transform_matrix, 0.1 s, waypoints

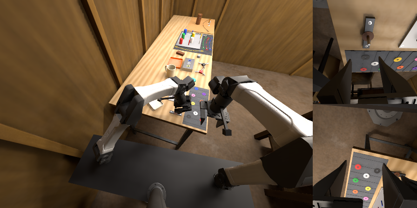R 289 -218 169, -1 -3 -100, 2 100 -3, 75. L 412 -67 79, 3 -42 -91, 100 3 2, 57. Camera 25 13 675, 56 10 -82, 18 -98 0
right matrix: -1.000 0.019 -0.008 0.289 0.019 0.999 -0.027 -0.218 0.008 -0.027 -1.000 0.169; gripper: 0.075
left matrix: -0.018 0.999 0.030 0.412 0.906 0.029 -0.422 -0.067 -0.423 0.019 -0.906 0.079; gripper: 0.057

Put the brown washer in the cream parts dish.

right matrix: -0.999 0.033 -0.010 0.289 0.033 0.999 -0.027 -0.217 0.009 -0.027 -1.000 0.170
left matrix: 0.046 0.999 0.011 0.414 0.904 -0.037 -0.425 -0.067 -0.424 0.029 -0.905 0.064
